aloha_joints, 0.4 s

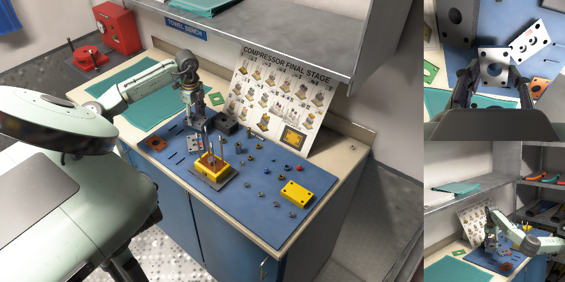R joints -75 105 73 99 -108 -103 54, 669 192 89, 0 0 -100, -99 -14 0, 58. Torso joints 617. Base. Camera 16 -549 912, 50 51 -70, 65 -75 -9
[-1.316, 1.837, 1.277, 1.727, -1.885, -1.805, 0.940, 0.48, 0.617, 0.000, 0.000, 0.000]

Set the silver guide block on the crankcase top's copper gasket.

[-1.297, 1.911, 1.165, 1.839, -2.022, -1.846, 0.832, 0.40, 0.618, 0.000, 0.000, 0.000]
